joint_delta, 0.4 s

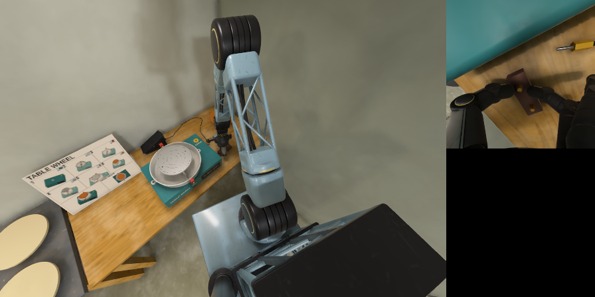R joints 6 42 -1 123 3 14 0, 580 -65 753, 0 0 -100, 99 -17 0, 22, tips 0 -24 158, 30 124 157, 0 22 160, -30 123 159. Torso joints 485. Camera 7 174 1627, 54 -23 -81, -40 -92 0

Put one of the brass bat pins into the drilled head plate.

R500505500499500496500498t500502500i500500500m500498500r500502498
